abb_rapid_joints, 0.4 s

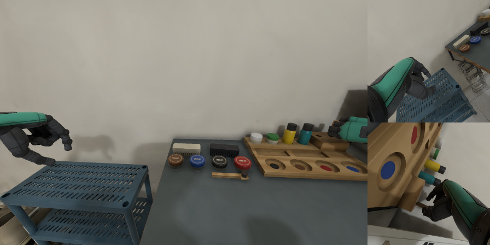R joints 86 75 -68 74 129 -29 -125, 704 -505 92, 88 -33 -35, 34 94 -1, 10, tips 15 29 124, 15 64 125, 6 43 74, -10 40 66, -21 39 59. L joints 90 112 -49 132 104 -55 19, 432 328 159, 23 -15 -96, -95 16 -25, 14, tips 15 -26 124, 15 -68 125, 6 -43 74, -10 -40 66, -21 -39 60. Torso joints 158. Base. Head 6 10. Camera 204 10 342, 91 10 -40, 10 -99 -2
T_ROB_R: MoveAbsJ [86.0,75.5,-67.6,73.9,129.4,-29.1,-125.5], vmax, fine, tool0;
T_ROB_R: g_MoveTo 9.8;
T_ROB_R: Set_thumb [14.8,29.0,124.0];
T_ROB_R: Set_index [15.1,64.4,125.4];
T_ROB_R: Set_middle [6.5,43.2,74.1];
T_ROB_R: Set_ring [-9.6,39.8,66.1];
T_ROB_R: Set_little [-21.4,39.4,59.4];
T_ROB_L: MoveAbsJ [89.6,111.6,-49.3,132.3,103.6,-54.9,19.2], vmax, fine, tool0;
T_ROB_L: g_MoveTo 14.5;
T_ROB_L: Set_thumb [15.0,-26.1,124.3];
T_ROB_L: Set_index [15.2,-67.8,125.4];
T_ROB_L: Set_middle [6.4,-43.4,74.3];
T_ROB_L: Set_ring [-10.0,-40.2,65.9];
T_ROB_L: Set_little [-21.2,-38.9,59.6];
Set_torso [158.2];
Set_base [0.0,0.0,0.0];
Set_head [6.0,10.0];

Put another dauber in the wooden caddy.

T_ROB_R: MoveAbsJ [86.4,78.3,-67.8,78.1,127.7,-28.5,-122.3], vmax, fine, tool0;
T_ROB_R: g_MoveTo 10.4;
T_ROB_R: Set_thumb [14.6,28.9,124.0];
T_ROB_R: Set_index [14.9,64.2,125.3];
T_ROB_R: Set_middle [6.2,43.5,73.9];
T_ROB_R: Set_ring [-9.6,40.2,65.9];
T_ROB_R: Set_little [-21.3,39.5,59.4];
T_ROB_L: Set_thumb [15.0,-26.3,124.2];
T_ROB_L: Set_index [15.2,-68.0,125.2];
T_ROB_L: Set_middle [6.4,-43.5,74.5];
T_ROB_L: Set_ring [-10.0,-40.1,65.9];
T_ROB_L: Set_little [-20.9,-38.9,59.6];
